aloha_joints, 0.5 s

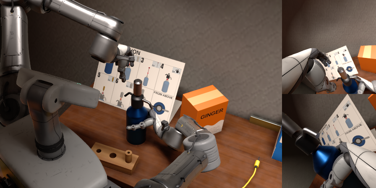R joints 79 8 -105 48 -139 -41 -47, 573 269 122, -59 79 -15, 80 60 0, 95, tips 9 -7 133, 25 107 135, 8 102 136, -10 106 132. L joints 130 78 -110 128 -107 80 -68, 531 255 397, 23 -2 -97, -81 -57 -17, 64, tips 12 -11 134, 26 -91 135, 7 -91 135, -11 -44 71. Torso joints 812. Base. Camera -215 -567 1212, 54 54 -64, 72 -69 3
[2.265, 1.355, -1.912, 2.237, -1.868, 1.396, -1.186, 0.62, 0.012, -0.011, 0.134, 0.026, -0.091, 0.135, 0.007, -0.091, 0.135, -0.011, -0.044, 0.071, 1.380, 0.134, -1.835, 0.833, -2.433, -0.719, -0.820, 0.91, 0.009, -0.007, 0.133, 0.025, 0.107, 0.135, 0.008, 0.102, 0.136, -0.010, 0.106, 0.132, 0.812, 0.000, 0.000, 0.000]

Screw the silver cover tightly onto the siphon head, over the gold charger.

[2.264, 1.353, -1.912, 2.236, -1.868, 1.396, -1.187, 0.62, 0.012, -0.011, 0.134, 0.026, -0.091, 0.135, 0.007, -0.091, 0.135, -0.011, -0.044, 0.070, 1.388, 0.169, -1.852, 0.814, -2.450, -0.767, -0.786, 1.00, 0.006, -0.028, 0.125, 0.025, 0.127, 0.127, 0.007, 0.123, 0.129, -0.011, 0.125, 0.124, 0.812, 0.000, 0.000, 0.000]
